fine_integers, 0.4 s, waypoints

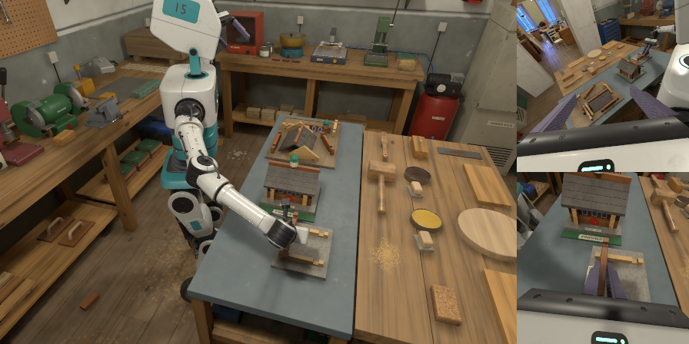R 402 -565 74, 25 69 -68, 94 -35 0, 15. L 241 278 485, 60 -62 -50, -76 -63 -12, 128. Base. Camera 231 -1329 881, 6 81 -59, 100 -7 1
40218,-56507,7432,-20754,-14395,-8955,1504,24148,27771,48548,22013,-11299,13418,12800,0,0,0

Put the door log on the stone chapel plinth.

40097,-56713,5776,-20763,-14348,-8857,0,24144,27780,48550,22011,-11298,13420,12800,0,1,-3
